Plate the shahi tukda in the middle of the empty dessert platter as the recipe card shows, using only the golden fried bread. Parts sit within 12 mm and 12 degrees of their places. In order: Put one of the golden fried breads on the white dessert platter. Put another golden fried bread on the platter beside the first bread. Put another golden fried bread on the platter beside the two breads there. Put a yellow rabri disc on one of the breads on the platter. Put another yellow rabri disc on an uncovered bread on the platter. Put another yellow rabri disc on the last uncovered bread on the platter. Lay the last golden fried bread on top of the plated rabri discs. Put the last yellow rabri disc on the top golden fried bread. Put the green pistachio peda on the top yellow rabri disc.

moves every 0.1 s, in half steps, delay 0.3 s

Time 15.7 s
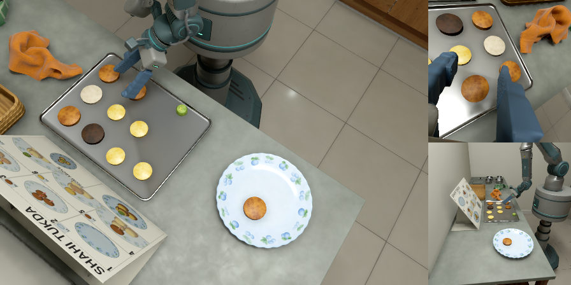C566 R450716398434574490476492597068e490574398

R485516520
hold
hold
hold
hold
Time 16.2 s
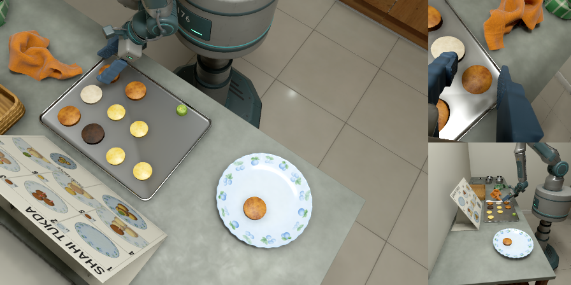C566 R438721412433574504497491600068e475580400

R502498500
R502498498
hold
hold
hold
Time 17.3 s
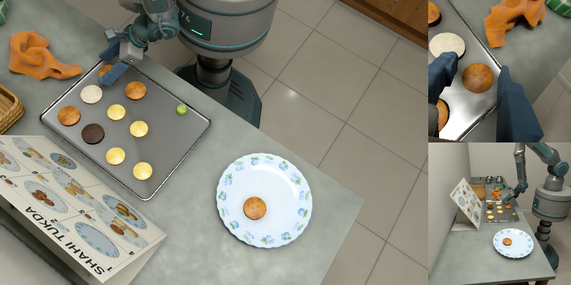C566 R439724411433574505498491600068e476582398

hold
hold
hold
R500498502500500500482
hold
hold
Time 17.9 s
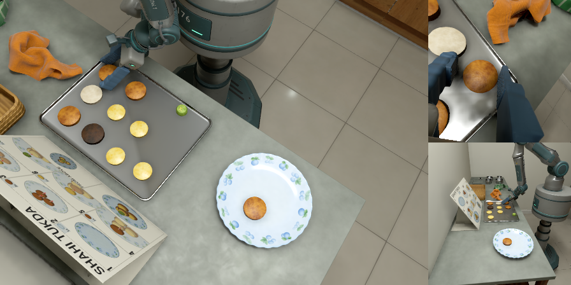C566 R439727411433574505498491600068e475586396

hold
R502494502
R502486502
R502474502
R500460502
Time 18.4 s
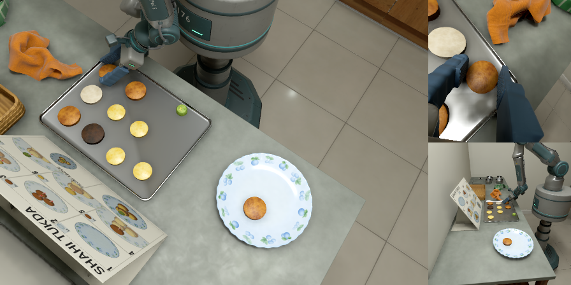C566 R439727411433574505498491600052e475586396

R500462502
R500478502
hold
hold
R513490489500496500500
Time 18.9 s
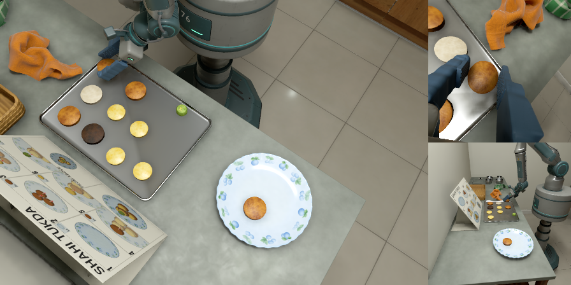C566 R439720411433574505498491600051e477579400

R528482477500490500500
R551478457500482500500
R570482441500476500500
R583486427500470500500
R586488423500470500500
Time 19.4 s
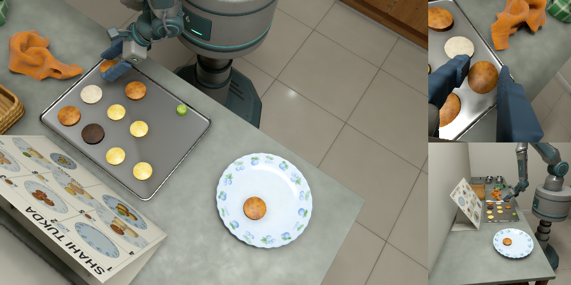C566 R442718407433574502493491599051e481577400

R588490423500470500500
R588492422500470500500
R589494423500470500500
R588496424498472499500
R589496423499472497500
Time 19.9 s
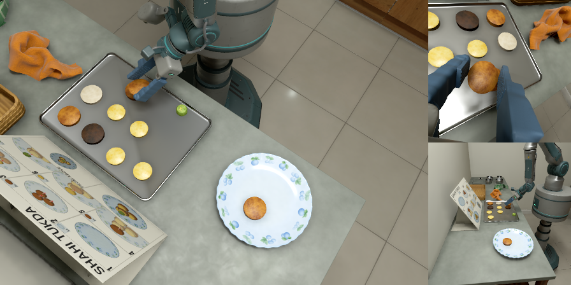C566 R463715389434574486469490594051e503573395

R587496424499474497500
R587496423498476499500
R587498424498476499500
R589498425500478500500
R589498426500480500500
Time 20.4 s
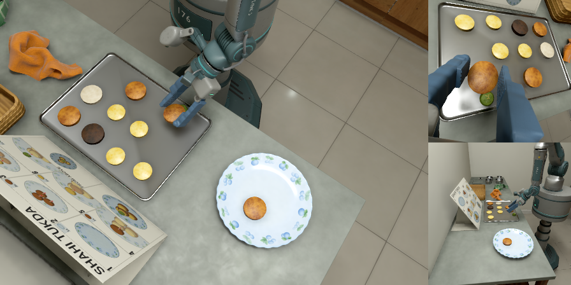C566 R486715369439574471447490584051e523573394

R588498426499480499500
R587500426499480499500
R587500426499482499500
R587502426499484499500
R588502427499486498500
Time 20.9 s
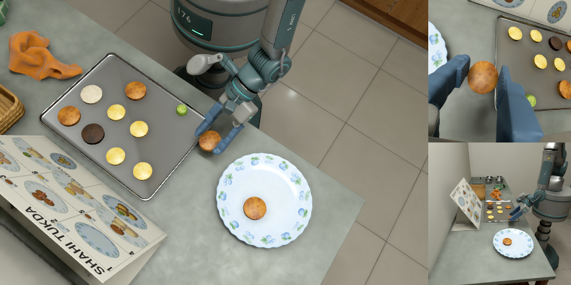C566 R509715349446574460433490573051e538575394

R587502426499486498500
R587506426500488500500
R586508428500488500500
R584514432499488498500
R576518438499488498500
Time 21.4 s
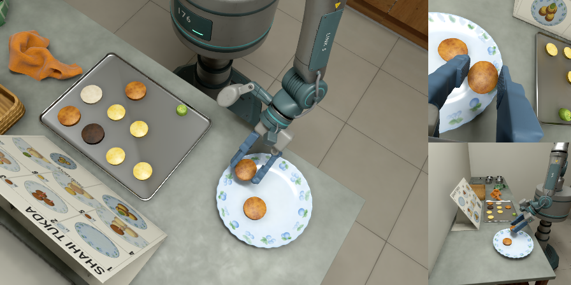C566 R531716330451574453424490564051e549580393

R556522453499492498500
R535522469
R516514488499498498500
hold
hold
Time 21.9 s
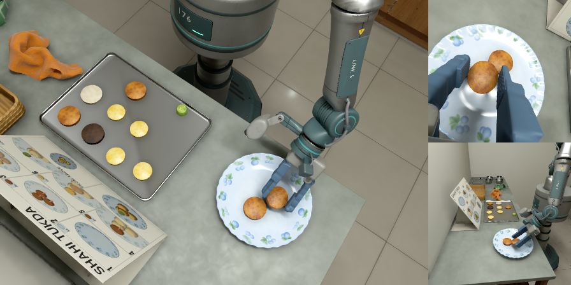C566 R550722314455574450419490558051e557591390

hold
hold
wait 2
R498496504
hold
hold
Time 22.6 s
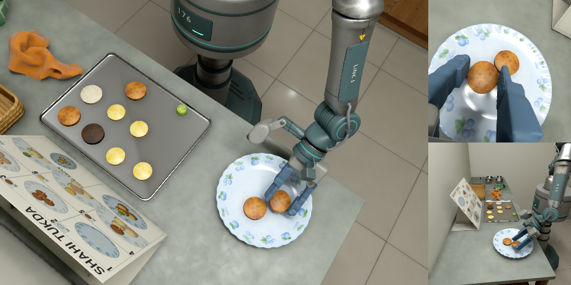C566 R551723313456574449419491557051e558593389

hold
R502508503
R500518504
R499520503
R499512503
R499504503
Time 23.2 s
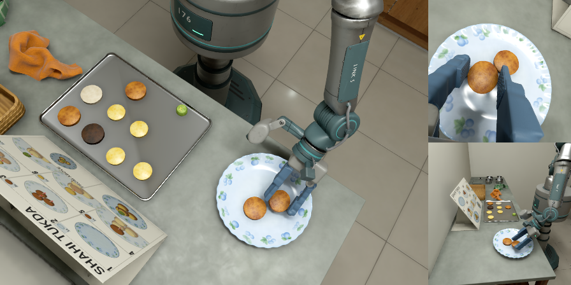C566 R551724313456574449419491557051e558593388

R499500503500498500514
hold
hold
hold
hold
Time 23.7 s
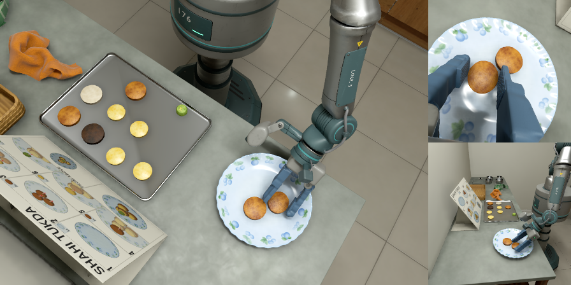C566 R551727313456574449418491557051e559596387

hold
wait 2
R498482504
R494468506498502501500
R477460513498504501500
R459466524500506500503
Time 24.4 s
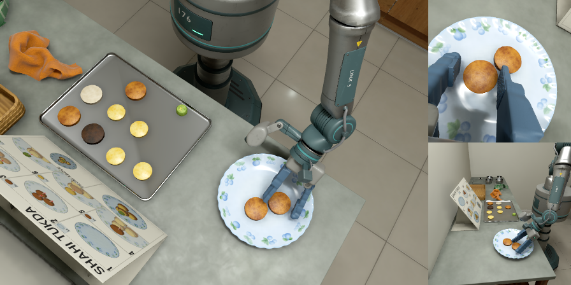C566 R551727313457574449418491557064e559596387

R430472535500510500500
R409478543500514500500
R396484549500516500500
R394484550498516501500
R394488551500516503500
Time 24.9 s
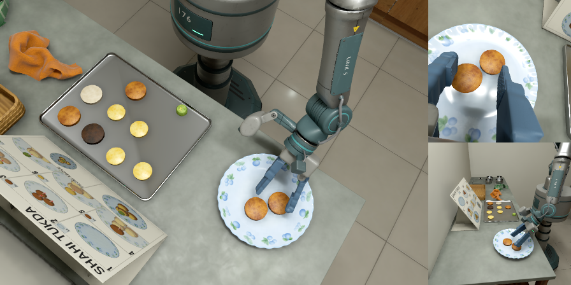C566 R543720317454574450420491560068e554588390

R396490552500516503500
R396490550500518500500
R395490552500518500500
R394492553499520501500
R394492552500520503500
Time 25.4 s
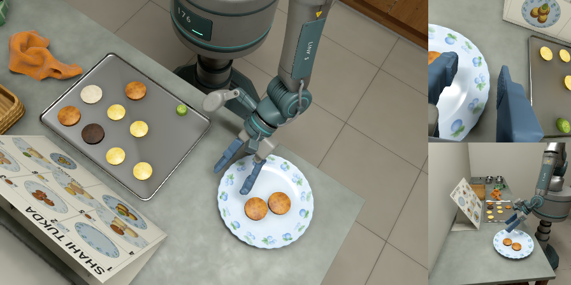C566 R516717329448574457429491570068e541581390

R395494551500520503500
R396494552500520503500
R396494554499520502500
R395494552499520502500
R395496552500520500500
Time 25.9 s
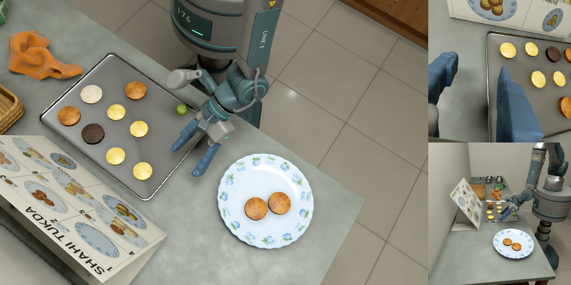C566 R489716341441573466442491581068e525577390

R396496553500522500500
R398496553501522503500
R397498554501522503500
R397500554499520502500
R396500554499520502500
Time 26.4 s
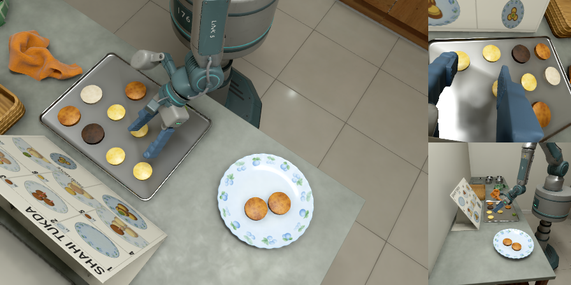C566 R463715354436573476457492590068e507576392

R396502552499522502500
R397504551500522500500
R402510550500520500500
R410516547499518502500
R432520535501514502500
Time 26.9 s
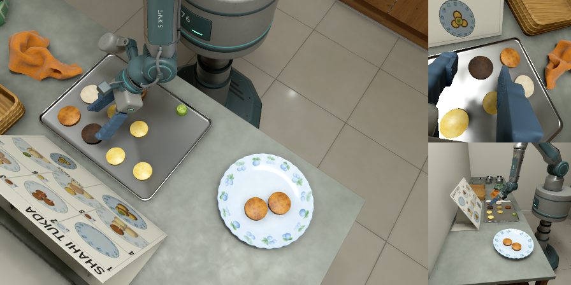C566 R436716367432573488474491596068e489577396

R458520523501508502500
R481512510
hold
R502498500
hold
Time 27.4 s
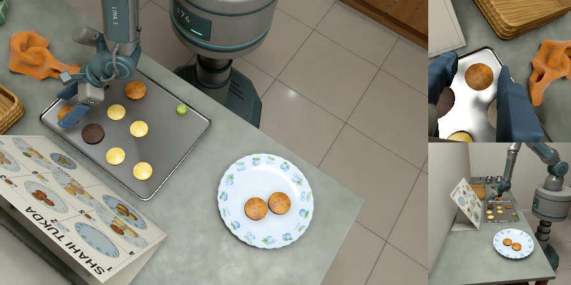C566 R416720376431573498488491599068e474582399

R502500500
R502508498
R505520497
R504526499498500500500
R502524500
